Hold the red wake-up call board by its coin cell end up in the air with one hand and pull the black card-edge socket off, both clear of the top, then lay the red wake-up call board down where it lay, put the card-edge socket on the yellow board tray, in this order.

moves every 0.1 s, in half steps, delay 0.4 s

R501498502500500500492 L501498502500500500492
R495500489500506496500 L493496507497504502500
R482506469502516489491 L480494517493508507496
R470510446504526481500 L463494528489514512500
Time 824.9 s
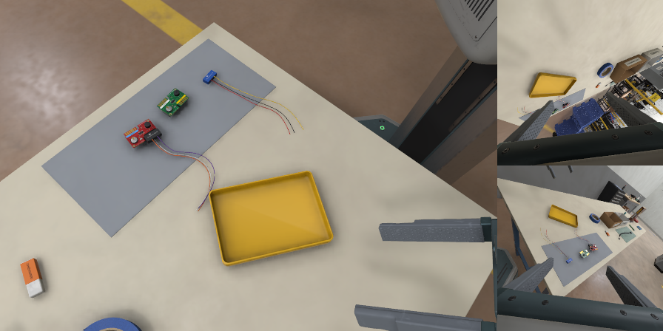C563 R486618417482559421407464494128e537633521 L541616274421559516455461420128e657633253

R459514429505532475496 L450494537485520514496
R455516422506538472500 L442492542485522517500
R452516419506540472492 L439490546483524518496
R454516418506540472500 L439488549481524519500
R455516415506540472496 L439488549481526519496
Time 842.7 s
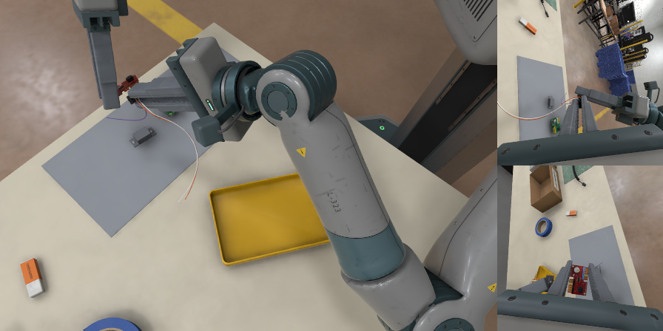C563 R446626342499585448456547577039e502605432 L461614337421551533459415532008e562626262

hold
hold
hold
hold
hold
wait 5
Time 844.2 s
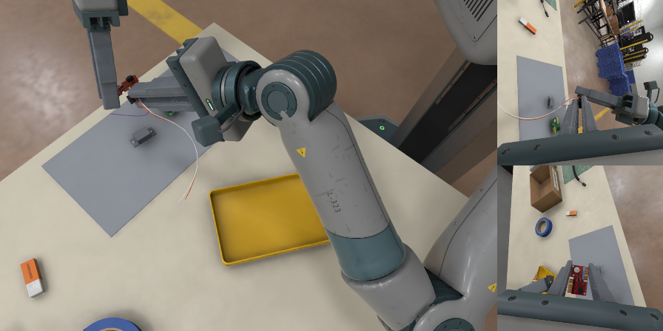C563 R446626342499585448456547577039e502605432 L461614337421551533459415532008e562626262

hold
hold
hold
hold
hold
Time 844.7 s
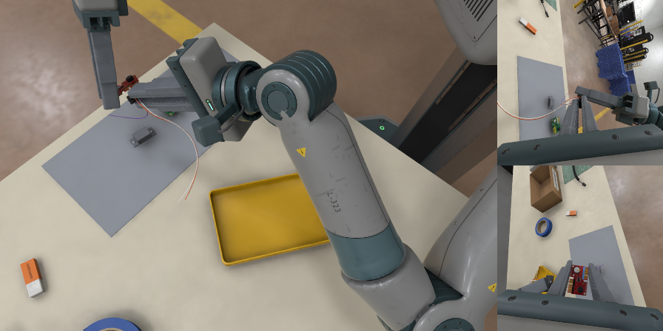C563 R446626342499585448456547577039e502605432 L461614337421551533459415532008e562626262

hold
hold
hold
hold
hold
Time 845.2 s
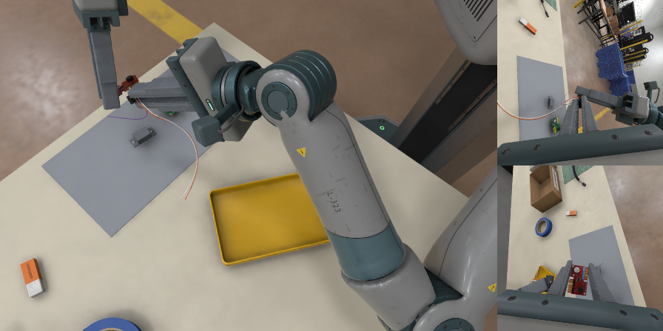C563 R446626342499585448456547577039e502605432 L461614337421551533459415532008e562626262

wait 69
R502514503507498507500 L495502496494508502500
R500530504514496517500 L487506487487516501500
R500548507521492529500e508526497 L480512477479526504500
R500558507523490535500 L477514472474532505500
R500562507525490539500 L476516470473534506500
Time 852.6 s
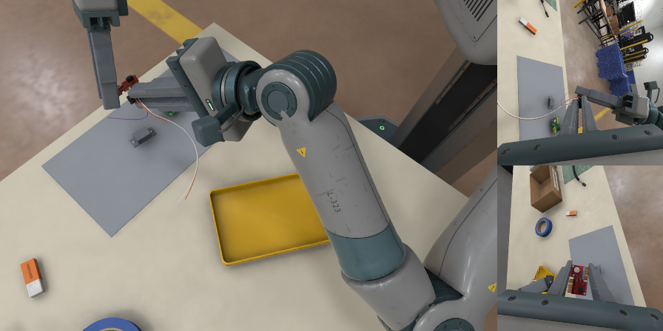C563 R446626342499585448456546577039e502605432 L461614337421551533459415533008e562626262

R499564506525490539500 L475514469473536506500
R499566506527490538500 L475514469473536506500
R499568506526490536500 L477514467472536504500
R500572507521492532500 L475516469472534504500
R500574507515494524500 L475516469472534504500
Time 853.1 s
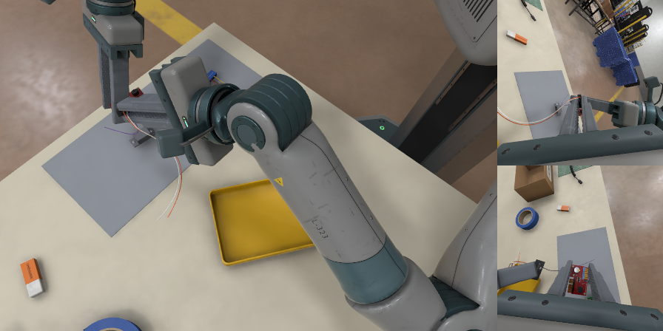C563 R446638343481590462443521579039e504611433 L456618331427555541471422555008e564620258

R500566504510496515500 L475518469472534504500
R500556504 L478518469472536504500
R503542501 L477516467473534506500
R504532502 L478516469474532505500
R504524502 L480512472477528505500
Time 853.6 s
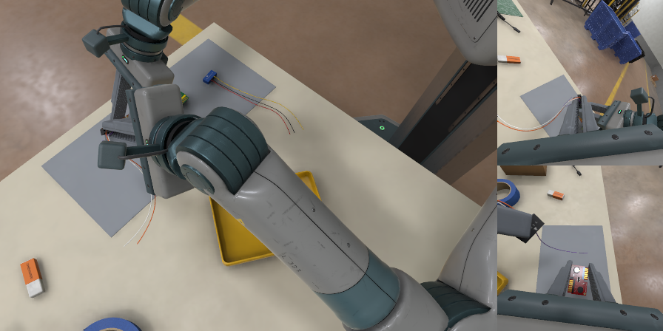C563 R445653344464589473437497577039e506619434 L450622324437562546490434574008e562614257

R502516503498500501517 L484510479481522503500
R502510503 L491506487487514501500
hold
R501500502500500500500
hold
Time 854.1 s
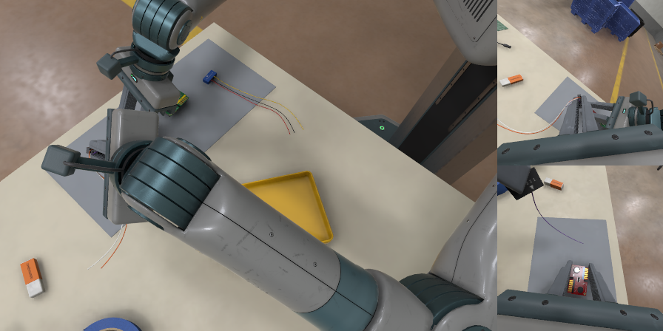C563 R445661344463589474436496577056e507622435 L446625318445568549509447585008e557610258

hold
hold
hold
L502496503
hold
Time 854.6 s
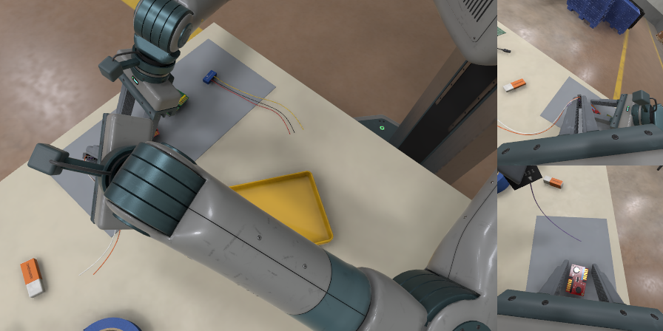C563 R445661344463589474436496577056e508623435 L445626317447570548512450586008e556610259

hold
hold
hold
hold
hold
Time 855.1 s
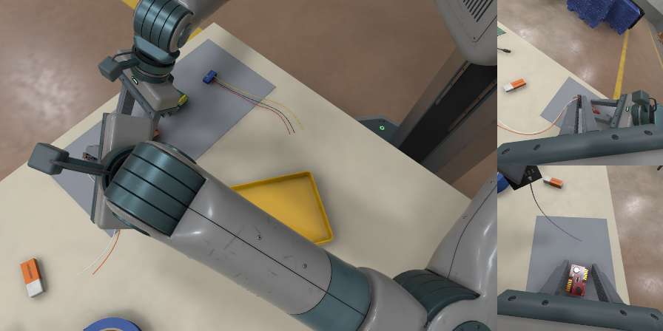C563 R445661344463589474436496577056e508623435 L445626317447570548512450586008e556610259

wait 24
R514470510
R525442517500498500500e493490512
R534406519498492501500e488478518
R533392514497484502500
R523390502497474502500
R511400488495464503500
R504412476495458503500
R498420471493456504500
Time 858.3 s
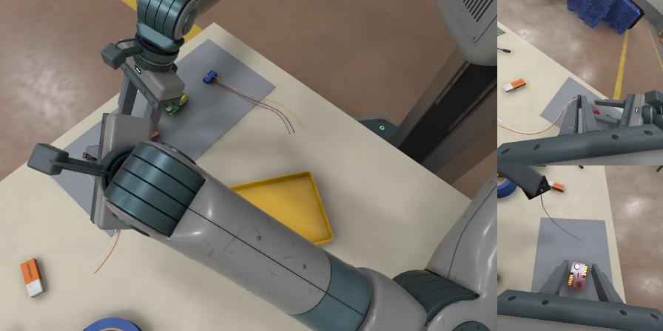C563 R449652346463589473435496576056e506620438 L445626317447570548512450586008e556609259

R497426469494456506500
R494428468493456507500
R495428470492456505500
R495428470492456505500
R497432469493456504500
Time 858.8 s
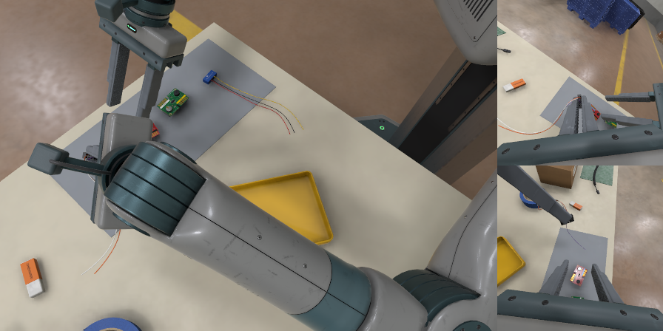C563 R450633342469587461417496556056e502610439 L445626317447570548512450586008e556610259

R496438464493456504500
R494462454493460504500
R491492446493466504500 L501498502500502500500
R491522446
R492538455498490504500
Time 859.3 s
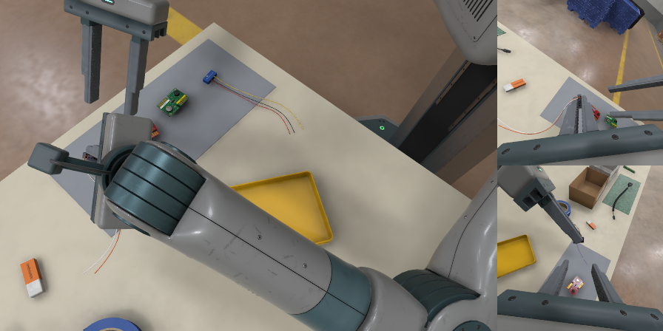C563 R449619335481584449404495528056e500599435 L445626317447570548512450586008e556609259

R497532473 L502496503
R500518488
hold
hold
hold
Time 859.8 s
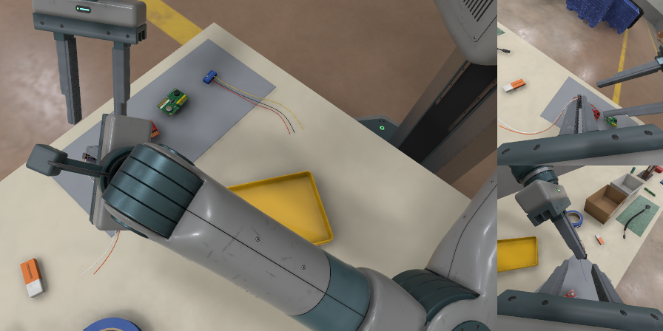C563 R447620325489582444401494510056e502596427 L445626317447570549512450586008e556609259

hold
hold
hold
hold
hold
hold
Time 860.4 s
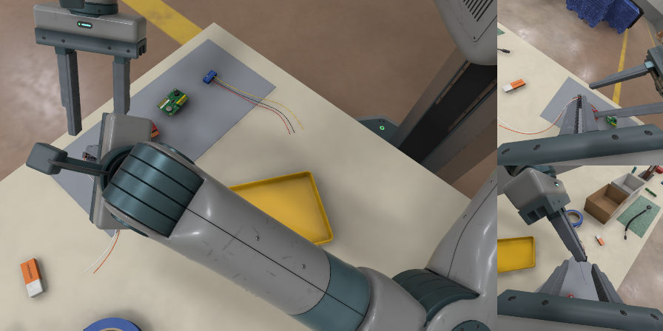C563 R446622324488582444401493510056e502597426 L445626317447570549512450586008e556609259

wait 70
R501510494499500498492
R500522486499502498488
R500530481
R500530481e510510467
R499524484500500500500
R500518488
hold
R502504499
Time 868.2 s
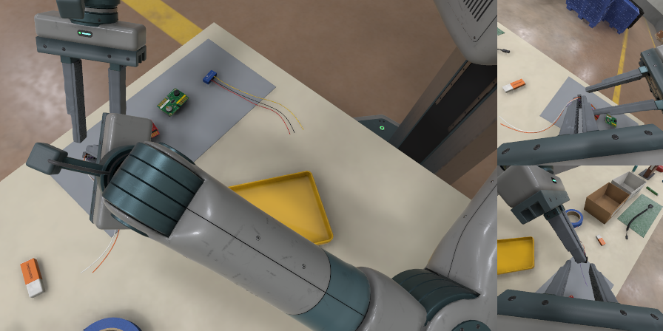C563 R446626321489582444401494511044e503598424 L445626317447570548512450586008e556609259

hold
R502498503500500500460
R504498502500500500460
R504496502500500500469
hold
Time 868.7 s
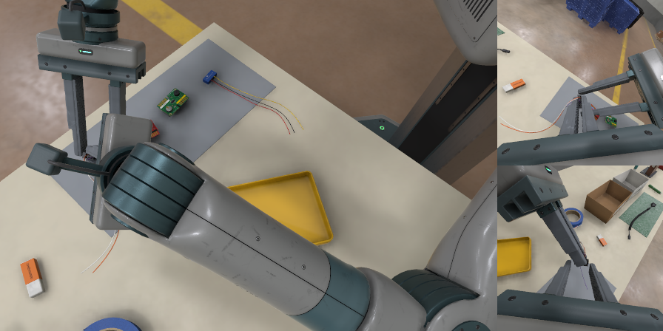C563 R446629319489582444401494511044e504599421 L445626317447570548512450586008e556609259

hold
hold
hold
R504498502
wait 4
L501498502499498503510
L501498502499498503508
hold
L502498503500500500500
L504496502
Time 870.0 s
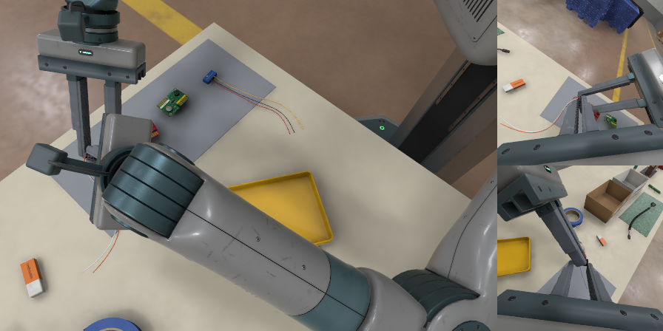C563 R445629319489582444401494511031e504599421 L445626317447570549513450586008e556609259

L513484494
L526468481
L539450461
R504496502 L549442443e537468462
R514498500502490506500 L551440424
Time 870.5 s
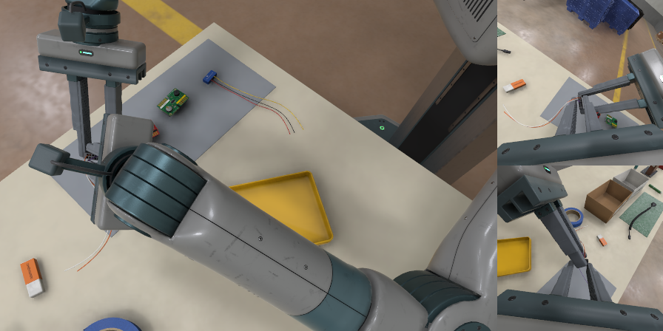C563 R446629319489582444401494511031e504599421 L445626317446569548512450586016e556610259

R525502498505480511500 L551446413
R537506495508470516500 L546452409
R544506495510462520500 L542460411
R549506495511460521500 L536466422
R549506495511458524500 L530472436
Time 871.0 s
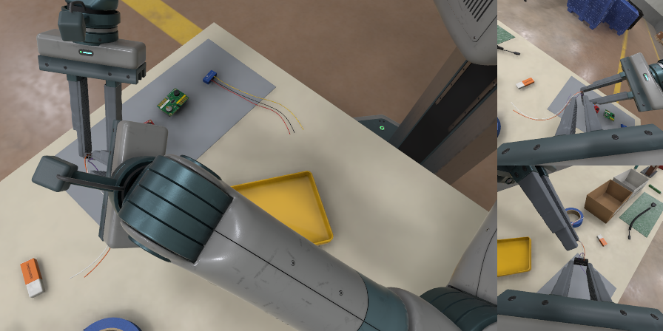C563 R446629319489582444401492508031e504599421 L453616306446569548512450586016e565604251

R549506495511458524500 L521480458
R549506495511456524500
R549506495511456521500
R549508495511456521500
R550506492511458521500
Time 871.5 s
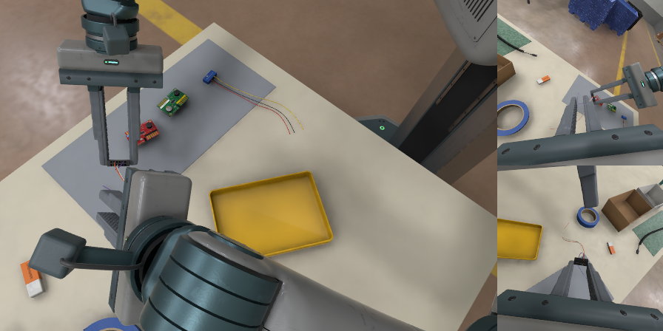C563 R455631317491585447404478481031e504600422 L460609289446569548512450586016e572600245

R550508492512458523500e506500487
R550506492512458523500e506500484
R551506494512458523500
R549506495511458524500
R548506493510458522500
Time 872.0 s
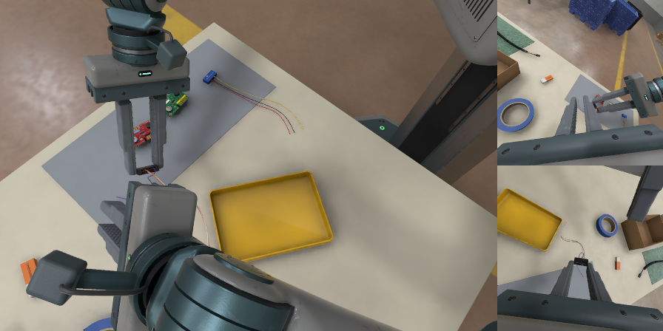C563 R465633315492587452419466452031e504600421 L461609287447569548512450586016e573599245

R546508494511456521500
R548506493511456521500
R548506493512458523500
R548506493511458524500
R548506493511458524500
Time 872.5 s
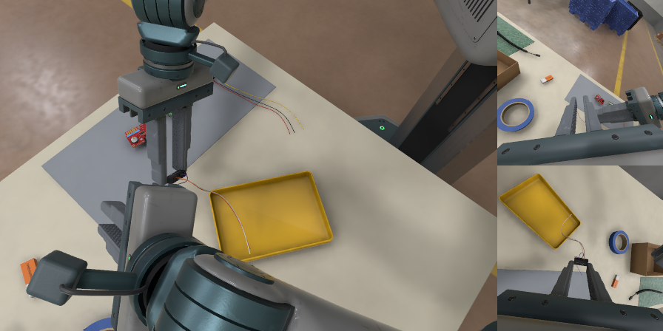C563 R474635313491590457444459428031e504600420 L461609287447569548512450586016e573599245

R546506494512458523500
R546506494512458523500
R548506493512458523500e507496481
R548506493511458521500
R548506493511456521500
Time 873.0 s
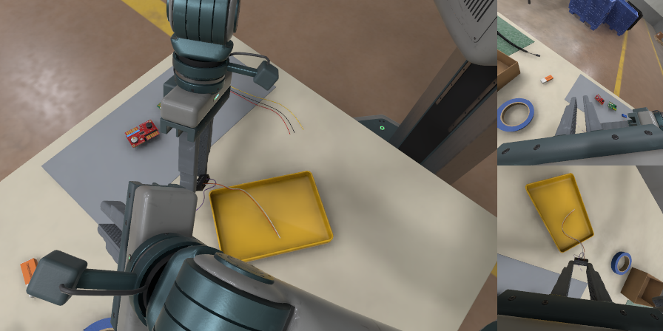C563 R484637311488591461476459412031e505598418 L461608287447569548512450586016e573599245

R547506491511456521500
R547506491511458524500
R547504491511458524500
R548506493511458524500
R546506494512458523500
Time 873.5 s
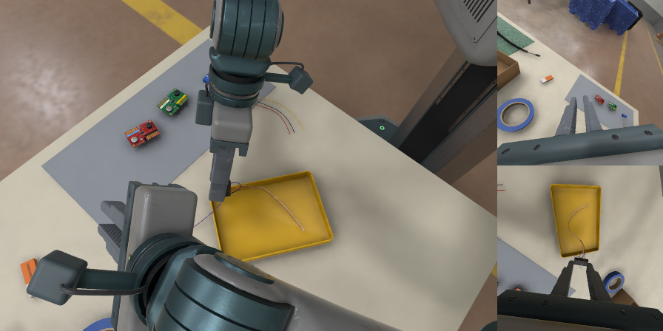C563 R493638309485592465510466406031e506596415 L461609287447569548512450586016e572600245

R545506492512458523500
R545504492512458523500
R547504491511458521500
R547506491511458521500e510494479
R545506492511460521500
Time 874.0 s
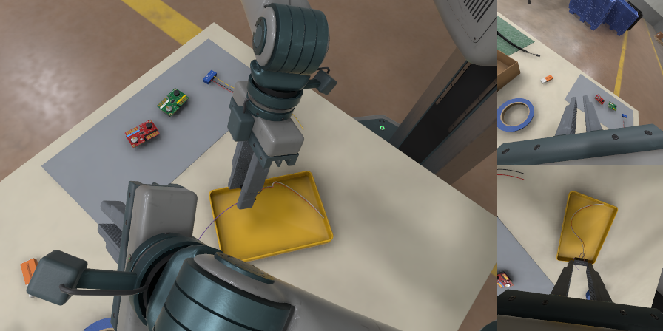C563 R502640307479592467542478412031e506593412 L461608287447569548512450586016e572600245

R541504493510464520500
R532502494508470516500
R522500498505480511500
hold
hold
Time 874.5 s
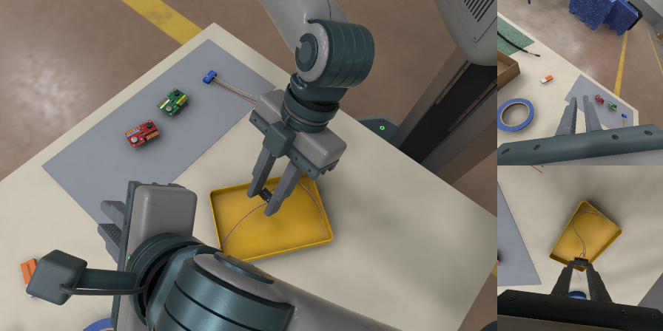C563 R511642305474591468569494428032e508590408 L461608287447569548512450586016e573599245

hold
hold
R498526501
R494554499499500498500
R492572498
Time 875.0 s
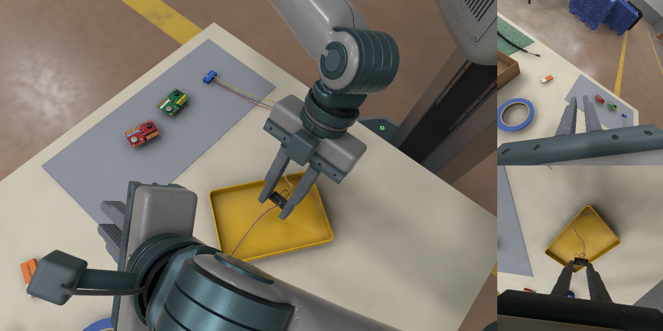C563 R514642304472590468577501436031e509589407 L461609287447569548512450586016e573599245

R490570499
R494560502
R497550502
R501538502
R502528503
R501520502
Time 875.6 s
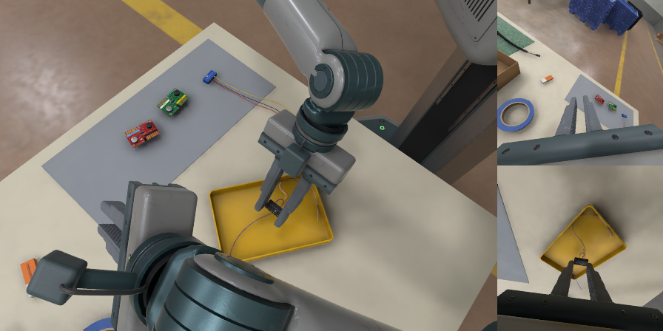C563 R513653304473591468577500436031e509596408 L461609287447569548512450586016e573599245

R501514502e504518500
R501508502
R502504503
R502500503
hold
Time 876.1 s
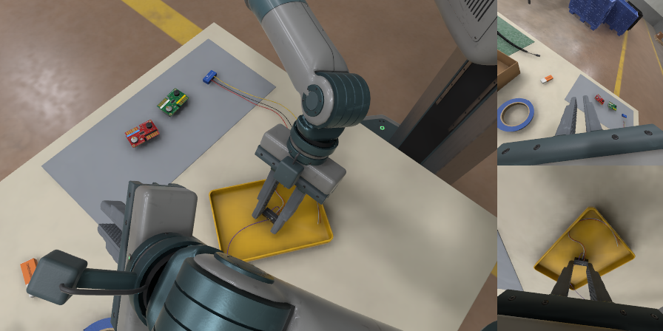C563 R512661303473591467577500436032e510600408 L461608287447569548512450586016e573599245

hold
R501498502500500500515
hold
hold
hold
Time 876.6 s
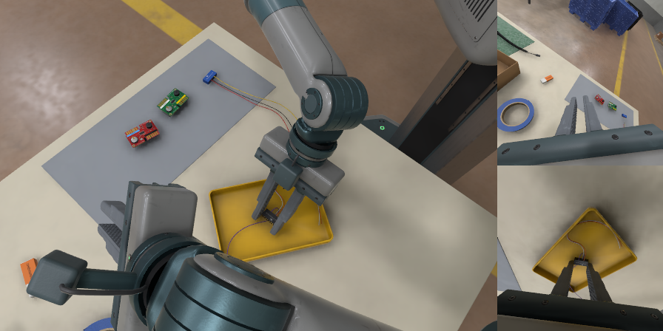C563 R512662304473591467577500436032e510601408 L461608287447569548512450586016e573599245

R503482505
R508454509
R514422517497500499500
R520398528493498500500
R522388538489498502500e474458538
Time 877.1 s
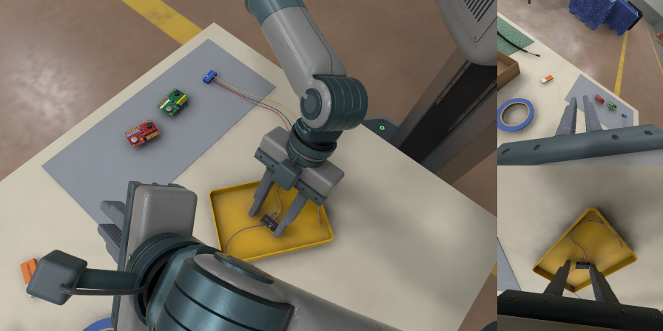C563 R512661304473591467577500436047e510601408 L461609287447569548512450586016e573599245

R526390548485496503500e472464549
R527402549484496501500
R524416544484496501500
R519438533488496500500
hold
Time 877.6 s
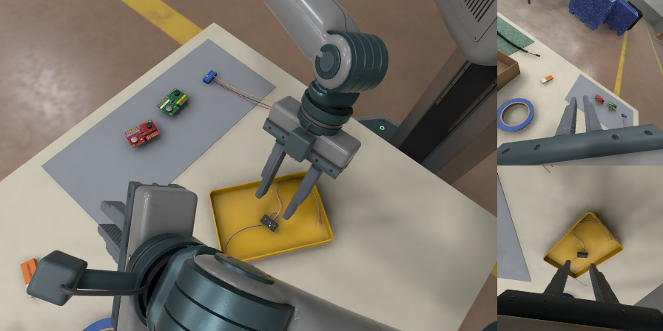C563 R516643309473589462577497437047e506592414 L461608287447569548512450586016e573599245

hold
hold
R502498503
hold
hold
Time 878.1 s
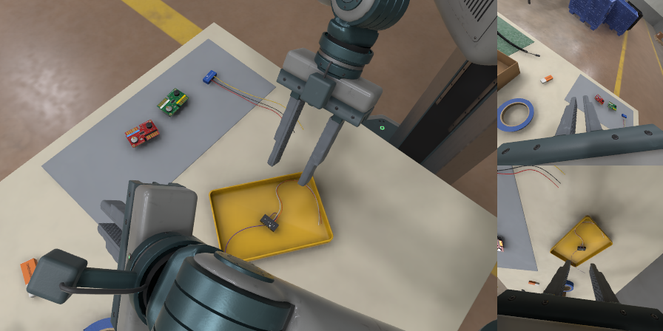C563 R519631315473585455579492439047e502588421 L461608287447569548512450586016e573600245

hold
hold
hold
hold
hold
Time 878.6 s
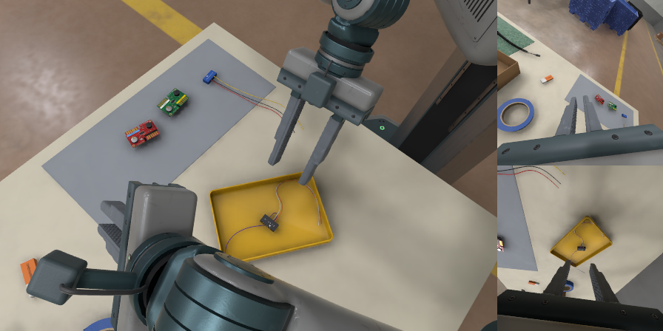C563 R519631315473585455579492439047e502588421 L461608287447569548512450586016e573600245

hold
hold
hold
hold
hold
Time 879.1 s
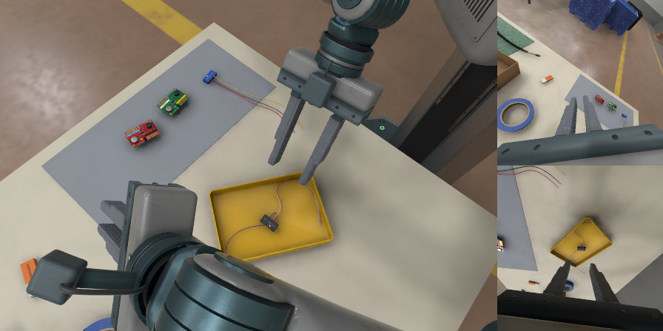C563 R519631315473585455579492439047e502588421 L461609287447569548512450586016e573600245

done
